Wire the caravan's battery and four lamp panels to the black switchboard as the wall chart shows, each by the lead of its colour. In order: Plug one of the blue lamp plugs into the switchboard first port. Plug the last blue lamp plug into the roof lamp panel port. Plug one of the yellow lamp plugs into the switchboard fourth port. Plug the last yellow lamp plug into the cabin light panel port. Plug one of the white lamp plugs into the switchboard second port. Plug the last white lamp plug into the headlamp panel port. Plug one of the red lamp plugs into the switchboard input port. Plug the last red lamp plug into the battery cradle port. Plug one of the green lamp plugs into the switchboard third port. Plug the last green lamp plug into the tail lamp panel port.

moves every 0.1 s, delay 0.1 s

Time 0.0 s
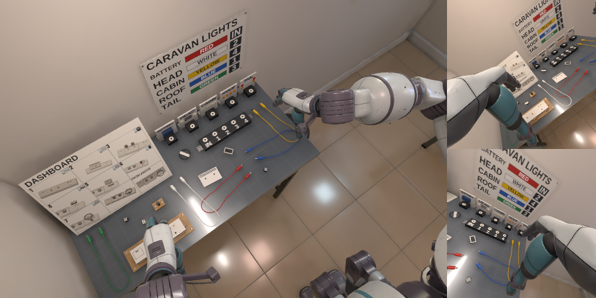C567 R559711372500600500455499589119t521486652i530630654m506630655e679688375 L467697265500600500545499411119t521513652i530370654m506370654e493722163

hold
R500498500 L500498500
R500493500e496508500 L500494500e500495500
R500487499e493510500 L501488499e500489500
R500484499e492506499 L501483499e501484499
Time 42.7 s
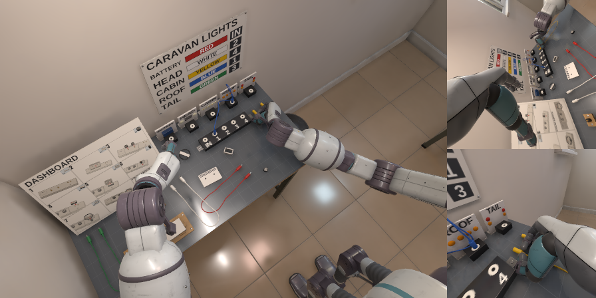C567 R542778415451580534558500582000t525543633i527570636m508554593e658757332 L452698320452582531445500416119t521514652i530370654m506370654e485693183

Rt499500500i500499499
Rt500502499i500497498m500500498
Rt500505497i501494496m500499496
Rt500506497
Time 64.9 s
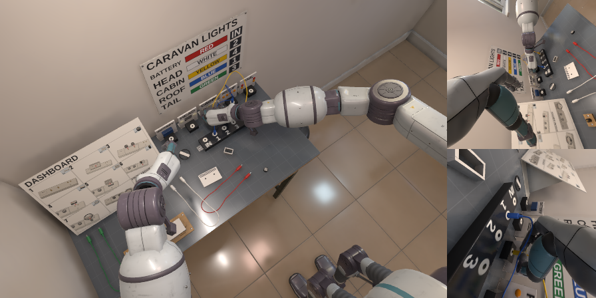C567 R490764413474561575406501466000t522543634i527567636m509556578e636694376 L452697319452582531445500416119t521514652i530370654m506370654e485693183

R502510502
R502508502
R502508503
R501508504
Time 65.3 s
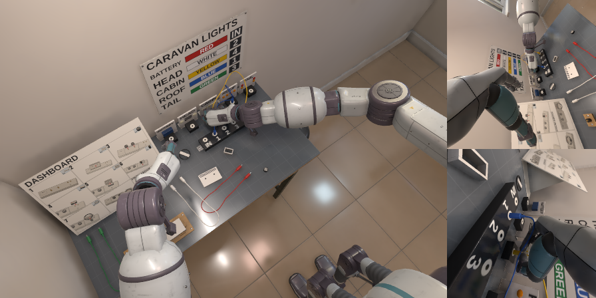C567 R490765413474561575406501466000t522543634i527567636m509556578e636695375 L452697320452582531445500416119t521514652i530370654m506370654e485693183

hold
R501508503
R501508502
hold
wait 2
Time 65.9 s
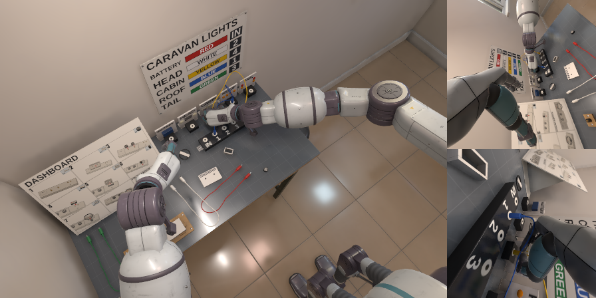C567 R490765413474561575406501466000t522543634i527567636m509556578e636695375 L452697320452582531445500416119t521514652i530370654m506370654e485693183

R501505502t504520489i504482488m500500501
R501503502t503510494i502493494m500499506e501498501
R501501502t502499499i499506498m500498510e501498501
Rt502494500i499511499m500500508e501499501
R501500501t502493501i498511500m500501508
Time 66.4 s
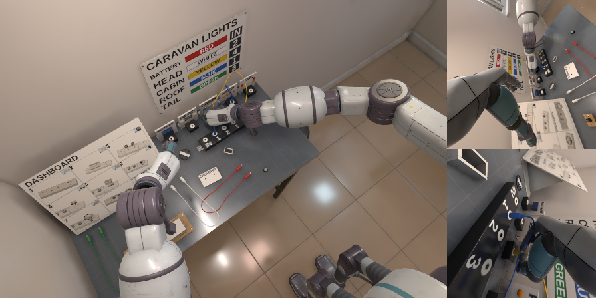C567 R490766414474562575406501466000t523544633i528569635m509554584e636694376 L452698320452582531445500416119t521514652i530370654m506370654e485693183

Rt501494500m500500503
Rt500498499i500502500m500500504
R500500500
Rt500501500i500499500
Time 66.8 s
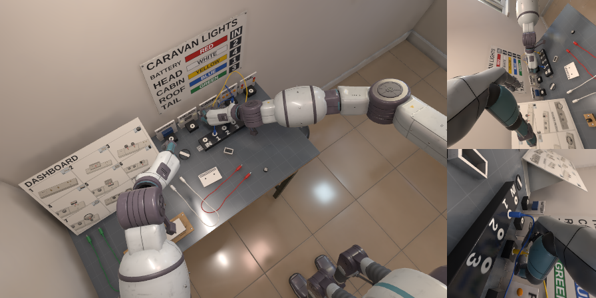C567 R491765414474561575406501466009t524537633i526580635m509554592e636694376 L452697320452582531445500416119t521514652i530370654m506370654e485693183

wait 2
Li499500500m500508500
Li496500500m500539493
Li493500499m501566467
Li493500499m502560446
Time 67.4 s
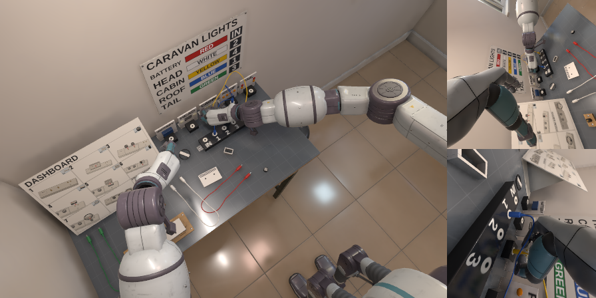C567 R491765414474561575406501466008t524538633i526579635m509555593e636694376 L452698320452582531445500416115t521514652i528371654m506385654e485693183

Lm505532454
Lm502509477
Lm500503491
Lm500500494
